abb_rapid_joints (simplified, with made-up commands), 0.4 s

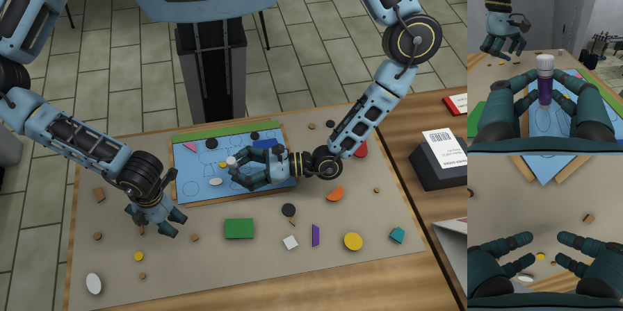R joints 56 46 -91 98 56 -70 8, 437 -202 48, 8 -6 -100, 61 79 0, 29, tips 19 -22 109, 19 23 109, -19 22 109, -19 -22 109. L joints 55 34 -115 75 7 51 125, 345 0 86, -18 -97 -17, -98 19 0, 16, tips 19 16 130, 19 -16 130, -19 -16 130, -19 16 130. Torso joints 801. Base. Camera 723 -53 805, -50 7 -86, 17 99 -2
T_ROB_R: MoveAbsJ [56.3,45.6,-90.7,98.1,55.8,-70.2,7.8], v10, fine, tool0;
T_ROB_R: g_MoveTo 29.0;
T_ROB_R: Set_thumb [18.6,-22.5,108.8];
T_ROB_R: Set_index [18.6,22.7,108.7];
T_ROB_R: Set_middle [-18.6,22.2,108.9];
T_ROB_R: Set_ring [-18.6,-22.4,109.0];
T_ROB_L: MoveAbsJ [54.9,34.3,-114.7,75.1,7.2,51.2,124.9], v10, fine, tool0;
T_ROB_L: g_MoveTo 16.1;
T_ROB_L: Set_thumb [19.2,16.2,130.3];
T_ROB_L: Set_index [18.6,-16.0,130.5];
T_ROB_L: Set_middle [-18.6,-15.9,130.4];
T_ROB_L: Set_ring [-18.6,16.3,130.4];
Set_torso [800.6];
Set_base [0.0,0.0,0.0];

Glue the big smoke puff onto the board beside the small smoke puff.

T_ROB_R: MoveAbsJ [60.0,50.7,-90.3,80.2,70.1,-56.1,-56.3], v300, fine, tool0;
T_ROB_R: g_MoveTo 29.1;
T_ROB_R: Set_thumb [18.6,-22.5,108.7];
T_ROB_R: Set_index [18.6,23.4,108.6];
T_ROB_R: Set_middle [-18.6,22.2,108.8];
T_ROB_R: Set_ring [-18.6,-22.5,108.9];
T_ROB_L: MoveAbsJ [54.6,32.8,-114.3,73.2,7.5,51.2,125.3], v30, fine, tool0;
T_ROB_L: g_MoveTo 1.0;
T_ROB_L: Set_thumb [19.5,-4.7,121.3];
T_ROB_L: Set_index [17.6,19.0,108.4];
T_ROB_L: Set_middle [-19.6,20.1,106.4];
T_ROB_L: Set_ring [-19.6,-20.7,105.5];
Set_base [-0.1,0.0,0.0];
